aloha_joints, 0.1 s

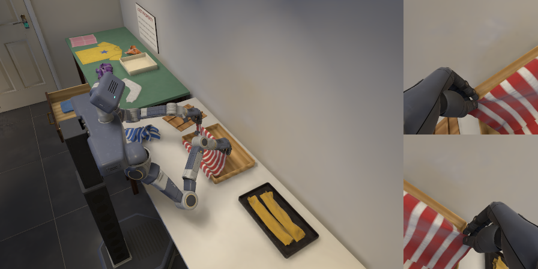R joints 33 46 -61 98 9 -73 39, 608 -138 984, 32 0 -95, 95 -1 32, 0, tips 14 38 126, 21 52 126, 4 53 127, -13 47 121, -27 49 109. L joints 43 54 -73 99 16 -68 46, 609 163 985, 33 0 -94, -94 0 -33, 0, tips 14 -41 125, 22 -52 126, 3 -50 125, -12 -47 122, -28 -49 109. Torso joints 594. Base. Camera -112 -1096 2159, 38 65 -66, 86 -51 0
[0.747, 0.944, -1.268, 1.729, 0.281, -1.181, 0.795, 0.00, 0.014, -0.041, 0.125, 0.022, -0.052, 0.126, 0.003, -0.050, 0.125, -0.012, -0.047, 0.122, -0.028, -0.049, 0.109, 0.573, 0.796, -1.060, 1.717, 0.148, -1.269, 0.683, 0.00, 0.014, 0.038, 0.126, 0.021, 0.052, 0.126, 0.004, 0.053, 0.127, -0.013, 0.047, 0.121, -0.027, 0.049, 0.109, 0.594, 0.000, 0.000, 0.000]

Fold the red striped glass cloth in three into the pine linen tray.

[0.779, 0.928, -1.275, 1.816, 0.250, -1.222, 0.800, 0.00, 0.017, -0.061, 0.117, 0.020, -0.041, 0.121, 0.004, -0.045, 0.122, -0.012, -0.048, 0.122, -0.027, -0.049, 0.109, 0.600, 0.769, -1.071, 1.805, 0.112, -1.303, 0.684, 0.00, 0.017, 0.060, 0.118, 0.020, 0.039, 0.121, 0.004, 0.046, 0.123, -0.013, 0.047, 0.122, -0.027, 0.049, 0.109, 0.594, 0.000, 0.000, 0.000]
